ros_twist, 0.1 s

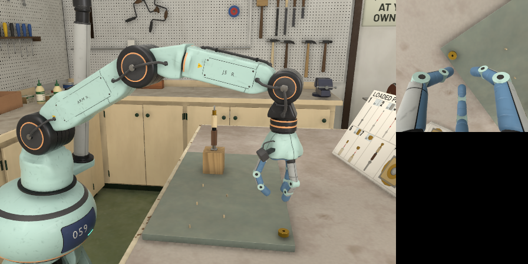R 644 41 1039, 0 0 -100, -67 74 0, 37, tips 0 -27 146, 23 13 146, -23 13 146. Base. Camera 753 -739 1397, -36 89 -27, 93 38 0

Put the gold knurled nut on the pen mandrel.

twist: {linear: {x: 0.056, y: -0.070, z: -0.097}, angular: {x: 0.00, y: 0.00, z: 0.00}}
gripper: {position: 0.038}
thumb: {thumb_x: 0.000, thumb_y: 0.000, thumb_z: 0.000}
index: {index_x: 0.000, index_y: 0.000, index_z: 0.000}
middle: {middle_x: 0.000, middle_y: 0.000, middle_z: 0.000}
cmd_vel: {linear: {x: 0.000, y: 0.000}, angular: {z: 0.00}}
